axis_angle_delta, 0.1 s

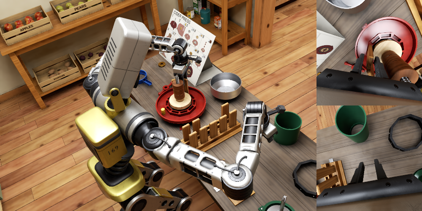R 447 -380 151, 34 -5 -94, -16 -99 -1, 30. L 461 133 140, 0 0 -100, -89 -46 0, 30. Base. Camera -253 -817 1139, 36 63 -69, 78 -61 -16

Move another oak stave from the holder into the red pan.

right position: 0.0 0.2 0.0; rotation: -0.33 0.62 0.71 0.4
left position: 0.0 0.0 0.2; rotation: -0.88 0.06 0.46 0.1
base: 0.0 0.0 0.0
